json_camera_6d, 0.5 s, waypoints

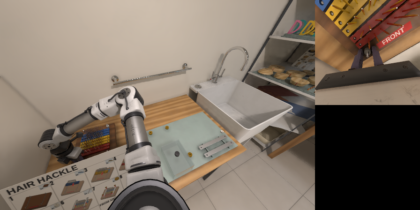R -434 307 580, 0 75 66, 100 6 -7, 27. Base. Camera 1418, 0 -75 -66
{"arm": {"position": [-0.434, 0.307, 0.580], "rotation": [0.092, -0.659, 0.746, 0.996, 0.060, -0.070], "gripper": 0.027}, "base": [0.000, 0.000, 0.000]}

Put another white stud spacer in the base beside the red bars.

{"arm": {"position": [-0.435, 0.299, 0.573], "rotation": [0.082, -0.658, 0.749, 0.997, 0.056, -0.060], "gripper": 0.025}, "base": [0.000, 0.000, 0.000]}
